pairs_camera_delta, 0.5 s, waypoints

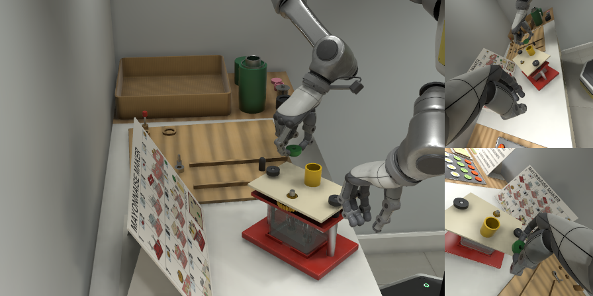R 163 9 1500, -2 87 49, -81 27 -52, 17, tips 16 28 122, 17 74 123, 7 48 68, -11 47 60. L 261 127 1162, 0 87 49, 60 39 -70, 14, tips 16 -35 134, 25 -66 135, 6 -66 135, -11 -66 131. Base. Camera 925, 0 -87 -49

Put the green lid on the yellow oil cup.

R: position x=+34 y=+18 z=-76 rotation rx=-0.2 ry=-8.3 rz=-4.7 grip=-15 thumb thumb_x=+0 thumb_y=+13 thumb_z=-3 index index_x=+2 index_y=-12 index_z=-4 middle middle_x=+0 middle_y=+0 middle_z=+0 ring ring_x=+0 ring_y=-1 ring_z=+0 | L: position x=+0 y=+0 z=+0 grip=+1 thumb thumb_x=+0 thumb_y=+0 thumb_z=+0 index index_x=+0 index_y=+0 index_z=+0 middle middle_x=+0 middle_y=+0 middle_z=+0 ring ring_x=+0 ring_y=+0 ring_z=+0 | base forward=+0 left=+0 turn_left=+0.0
